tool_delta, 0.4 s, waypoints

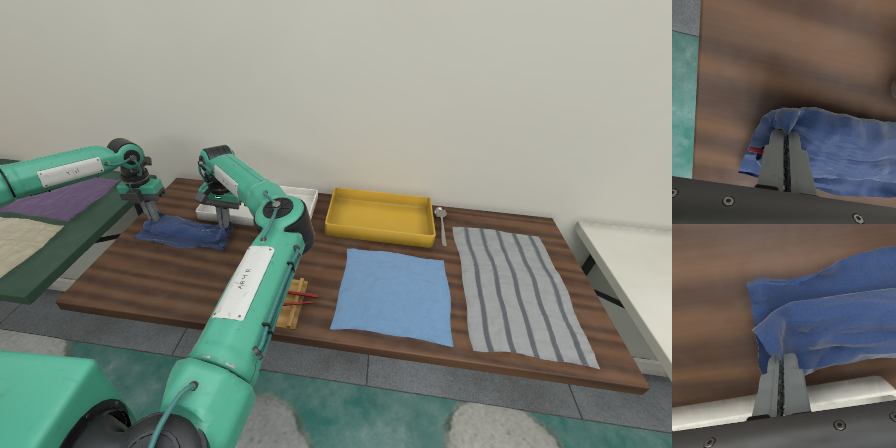R -311 654 819, -8 100 -1, -99 -8 9, 3. L -529 658 842, 8 100 -3, 99 -9 -9, 3. Base. Camera 698, 2 62 78, 100 -4 0

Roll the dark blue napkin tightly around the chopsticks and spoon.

R525501486498480499502 L482500489498520502501
